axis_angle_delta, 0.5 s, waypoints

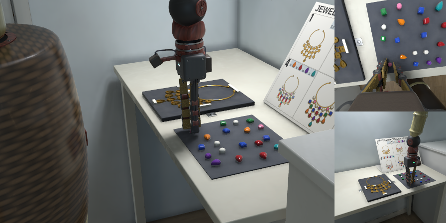R 506 151 812, 0 0 -100, -25 -97 0, 19. Camera 57 -674 1246, 39 83 -39, 89 -44 -6

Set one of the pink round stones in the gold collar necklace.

position: -0.1 0.0 -0.5; rotation: 0.98 -0.18 0.06 0.4; gripper: 0.0
